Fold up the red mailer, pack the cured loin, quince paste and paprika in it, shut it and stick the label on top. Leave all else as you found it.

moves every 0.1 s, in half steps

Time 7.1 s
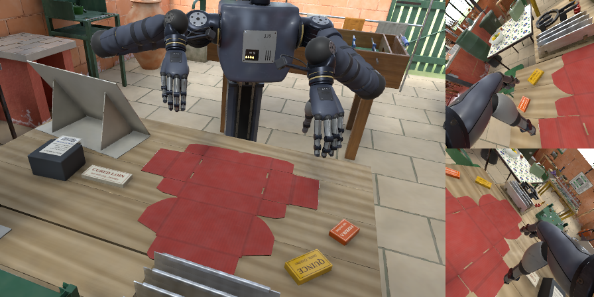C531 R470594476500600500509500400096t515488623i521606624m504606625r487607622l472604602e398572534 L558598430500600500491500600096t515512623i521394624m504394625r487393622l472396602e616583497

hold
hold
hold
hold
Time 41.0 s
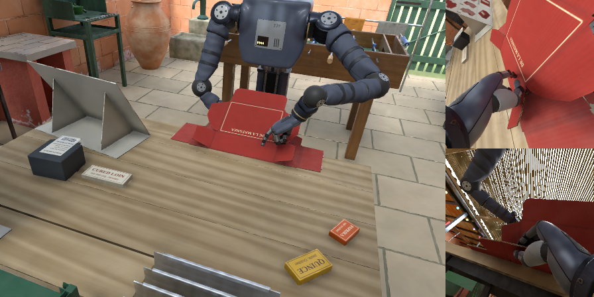C531 R557658548539500408501400501000t514539624i518551624m503551625r488551621l471550609e477635610 L558647503516599495596484478000t533422594i524379616m506459564r491463559l478462555e641597536

Li511523508
Li510523508
Li510524508
Li509526508
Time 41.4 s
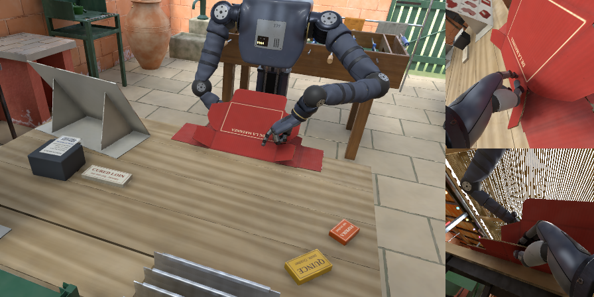C531 R557658549539500408501400501000t514539624i518551624m503551625r488551621l471550609e477635611 L558647503515599495596484478000t533422594i527381617m506459564r491463559l478462555e641597536

Li509527508
Li508530508
Li508530507
Li507530507
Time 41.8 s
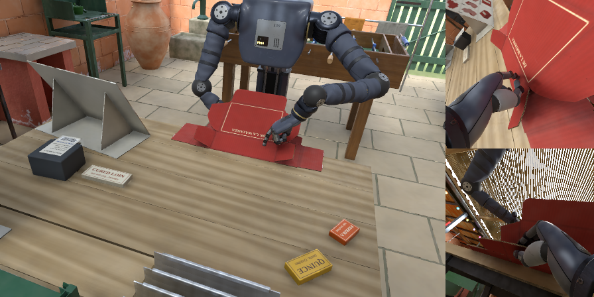C531 R557658549540500408501400501000t514539624i518551624m503551625r488551621l471550609e477635611 L557647503515599495596484479000t533422594i529388621m506459564r491463559l478462555e641597536

Rt500527488r500497498l502496499 Li505529506
hold
hold
Li505525504
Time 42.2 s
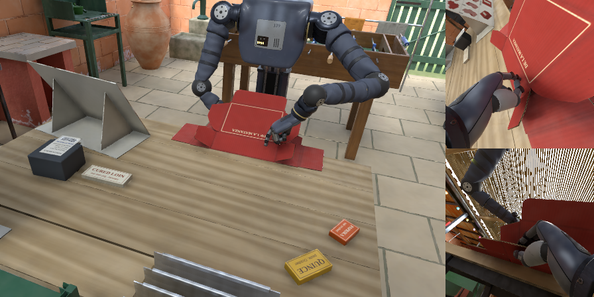C531 R557658549540500408501400501000t514539624i518551624m503551625r487551621l471550610e477635611 L557646503515599495596484478000t533422594i530392622m506459564r491463559l478462555e641597536

Rr500498499
Li504524503
Li504523503
hold
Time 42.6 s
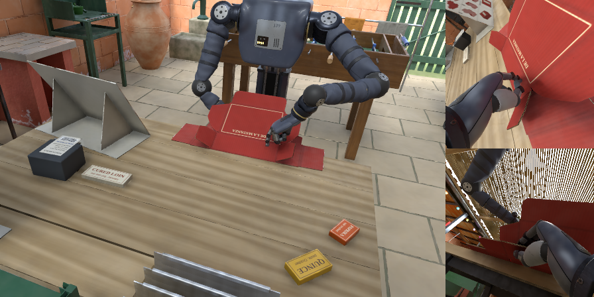C531 R557658549540500408501400501000t514539624i518551624m503551625r487552621l471550610e477635611 L557646503515599495596484478000t533422594i530397624m506459564r491463559l478462555e641597536

Li504517502
Li504516502
Li504515502
Li503516502
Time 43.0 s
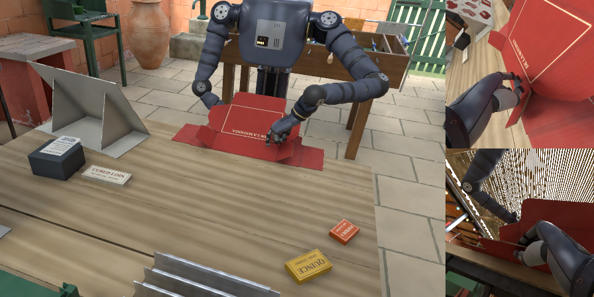C531 R557658549540500408501400501000t514539624i518551624m503551625r487552621l471550610e477635611 L557647503515599495596484478000t533422594i530398624m506459564r491463559l478462555e641597536

Li503515502
Li503514502
Li503513502
Li503512502
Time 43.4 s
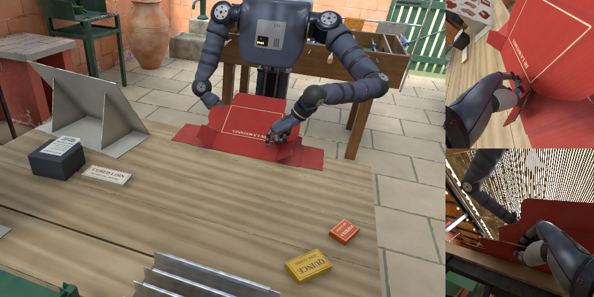C531 R557658549540500408501400501000t514539624i518551624m503551625r487552621l471550610e477635611 L558647503516599495596484478000t533422594i530397623m506459564r491463559l478462555e641597536

Li503511502
Li503510502
Li504509502
Li504508502
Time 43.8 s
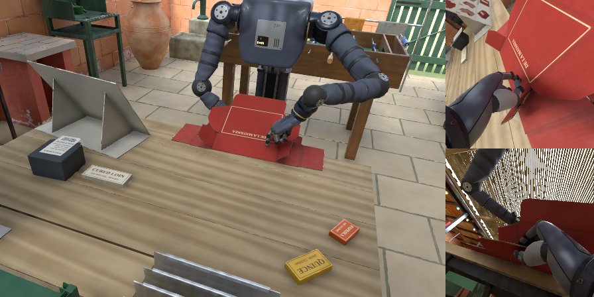C531 R557658549540500408501400501000t514539624i518551624m503551625r487552621l471550610e477635611 L558647503516599495596483477000t533422594i529396623m506459564r491463559l478462555e641597536

Li504507502
Li504506502
Li504506502
Rm502492496r500499500 Li504504501
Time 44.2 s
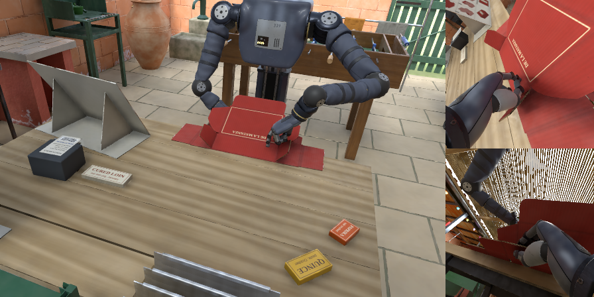C531 R557658549540500408501400501000t514539624i518551624m503551625r487552621l471550610e477635611 L558647503517598495596483477000t533422594i529394623m506459564r491463559l478462555e641597536

L506512501500504496500
L505500493502502502500
L501490488503502506500i504503501
L500482486503500508500
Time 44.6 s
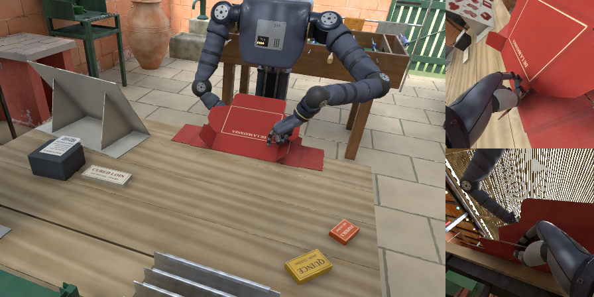C531 R557658548539500408501400500000t514539624i518551624m505551626r486552622l471550610e477635611 L559646502513599496596487477000t533422594i532396623m506459564r491463559l478462555e642597536

L501482494503500510500
L505486509503502510500
L504498515501502504500i501499499
Rr501498499l503495498 L503510512499500492500i500498499
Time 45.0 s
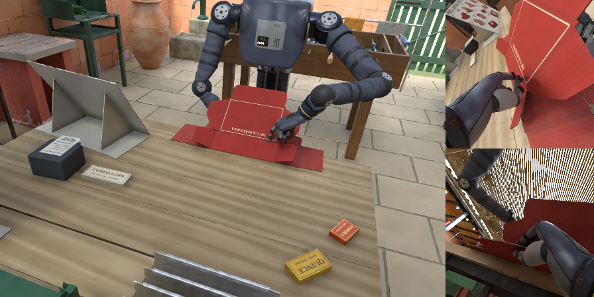C531 R557658548539500408501400500000t514539624i518551624m505551626r486552622l471550610e477635610 L559643503506600498597493477000t533422594i533396623m506459564r491463559l478462555e644597537

L499518512498500486500i500497499
L499518512496502483500i499497499
L501524510498502486500i499496499
L501534510499500488500i499495498
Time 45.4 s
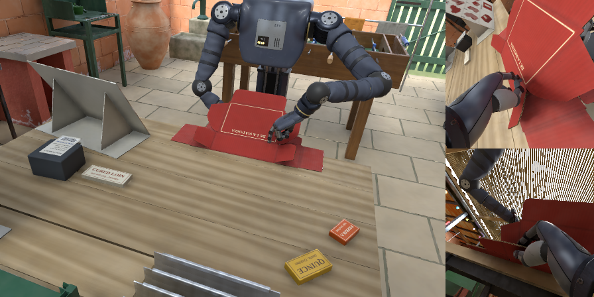C531 R557658548539500408501400501000t514539624i518551624m505551626r487552621l471550610e477635610 L559644504514599496596485477000t533422594i530396623m506459564r491463559l478462555e643596536

L501540508499500488500i499494498
Rl504495497 L501546508497502488500i498493498
L501546506498502486500i499491497
L501544506i499490497
